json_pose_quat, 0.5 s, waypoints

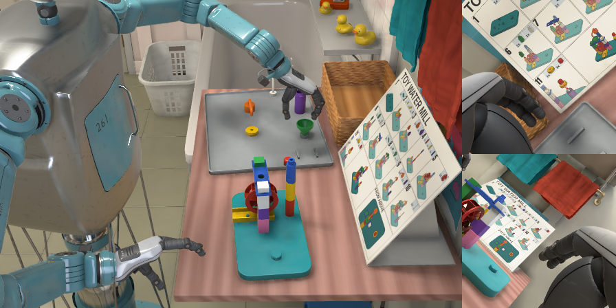R 310 -206 98, 60 30 -74, 66 34 67, 96, tips 15 -12 123, 21 106 124, 4 106 125. L 517 342 137, 0 0 -100, -99 -16 0, 57, tips 15 -11 125, 21 -82 125, 4 -83 125. Base. Camera 578 -925 930, -16 79 -59, 98 18 -4
{"right": {"position": [0.310, -0.206, 0.098], "rotation": [0.188, 0.490, 0.795, 0.304], "gripper": 0.096, "thumb": [0.015, -0.012, 0.123], "index": [0.021, 0.106, 0.124], "middle": [0.004, 0.106, 0.125]}, "left": {"position": [0.517, 0.342, 0.137], "rotation": [0.001, 0.762, -0.648, -0.001], "gripper": 0.057, "thumb": [0.015, -0.011, 0.125], "index": [0.021, -0.082, 0.125], "middle": [0.004, -0.083, 0.125]}, "base": [0.000, 0.000, 0.000]}

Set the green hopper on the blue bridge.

{"left": {"position": [0.526, 0.430, 0.090], "rotation": [0.001, 0.753, -0.657, 0.000]}}
